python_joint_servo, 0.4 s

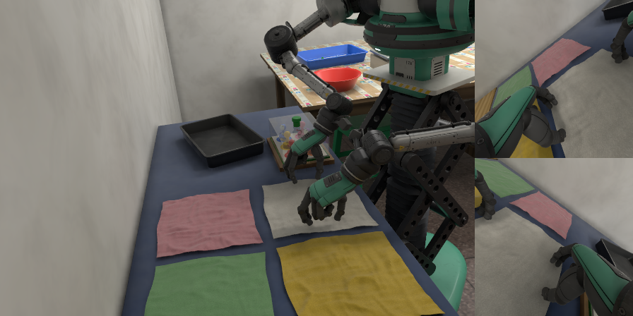R joints 71 15 -109 99 26 -85 124, 414 29 32, 6 8 -99, 93 -36 2, 52, tips 15 13 125, 24 80 126, 6 80 125, -10 40 66, -21 38 59. L joints 18 46 -31 96 53 -48 -1, 494 219 34, -2 -11 -99, -90 43 -3, 51, tips 15 -14 124, 24 -80 125, 6 -80 125, -10 -40 66, -22 -39 60. Torso joints 321. Base. Camera 968 875 608, -34 -83 -44, -89 43 -11
right.servo_j([1.231, 0.262, -1.906, 1.736, 0.450, -1.480, 2.162])
right.gripper.move(0.052)
right.move_thumb(0.015, 0.013, 0.125)
right.move_index(0.024, 0.080, 0.126)
right.move_middle(0.006, 0.080, 0.125)
right.move_ring(-0.010, 0.040, 0.066)
right.move_little(-0.021, 0.038, 0.059)
left.servo_j([0.319, 0.800, -0.540, 1.679, 0.927, -0.836, -0.011])
left.gripper.move(0.051)
left.move_thumb(0.015, -0.014, 0.124)
left.move_index(0.024, -0.080, 0.125)
left.move_middle(0.006, -0.080, 0.125)
left.move_ring(-0.010, -0.040, 0.066)
left.move_little(-0.022, -0.039, 0.060)
torso.move(0.321)
base.move(0.000, 0.000, 0.000)

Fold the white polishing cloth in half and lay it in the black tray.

right.servo_j([1.214, 0.263, -1.916, 1.718, 0.432, -1.463, 2.167])
right.move_thumb(0.015, 0.014, 0.125)
right.move_index(0.024, 0.081, 0.125)
right.move_middle(0.006, 0.081, 0.125)
right.move_little(-0.021, 0.039, 0.059)
left.servo_j([0.300, 0.802, -0.542, 1.672, 0.924, -0.813, -0.019])
left.gripper.move(0.052)
left.move_middle(0.006, -0.081, 0.125)
left.move_ring(-0.010, -0.041, 0.066)
left.move_little(-0.021, -0.039, 0.059)
